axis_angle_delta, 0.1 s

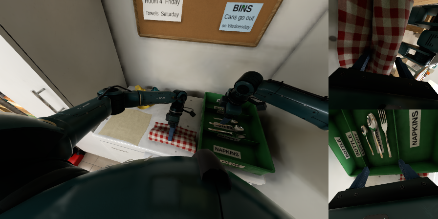R 517 -141 157, 21 -1 -98, -98 -2 -21, 83. L 393 77 39, -60 -2 -80, -80 -2 60, 72. Base. Camera 103 24 581, 62 20 -75, 31 -95 0

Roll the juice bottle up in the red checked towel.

right position: 0.0 0.0 0.0; rotation: 0.46 -0.86 -0.22 0.1
left position: 0.2 0.1 0.2; rotation: 0.12 -0.99 0.00 2.5; gripper: 8.4
base: 0.0 0.0 0.0
